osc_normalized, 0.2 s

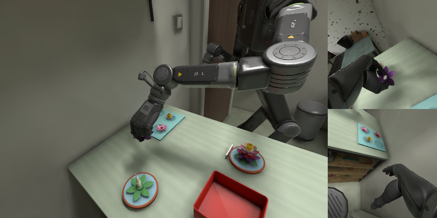R 294 -30 92, 1 0 -100, 91 42 0, 96, tips 15 -12 123, 21 106 124, 4 106 125, -13 107 122, -28 104 102. L 522 499 132, 15 -10 -98, -55 -84 0, 19, tips 15 -22 124, 15 -67 125, 6 -45 62, -10 -42 56, -22 -42 51. Base. Camera 350 896 492, 17 -83 -53, -99 -14 -10

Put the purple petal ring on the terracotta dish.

[0.000, 0.000, 0.000, 0.000, 0.000, 0.000, -1.00, 0.000, 0.000, 0.000, 0.000, 0.000, 0.000, 0.000, 0.000, 0.000, 0.000, 0.000, 0.000, 0.000, 0.000, 0.000, -0.014, 0.253, 0.001, -0.002, 0.001, 0.219, 0.91, 0.000, 0.000, 0.000, 0.000, 0.000, 0.000, 0.000, 0.000, 0.000, 0.000, 0.000, 0.000, 0.000, 0.000, 0.000, 0.000, 0.000, 0.000]
